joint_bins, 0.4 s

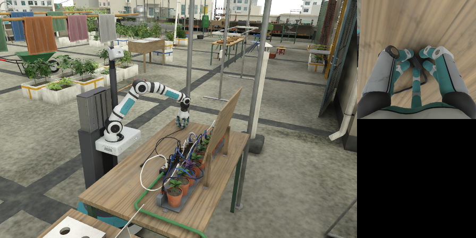R joints -49 31 85 10 66 72, 419 465 17, -14 7 -99, 88 -46 -16, 30, tips 0 -24 147, 22 -8 147, 14 19 146, -14 18 146, -22 -7 147. Torso joints 480. Base. Camera 1231 -1438 983, -37 84 -40, 91 42 3

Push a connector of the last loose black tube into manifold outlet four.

128 128 128 128 128 128 45 128 128 128 124 130 129 126 125 128 130 125 128 132 130 128 128 128 128 128
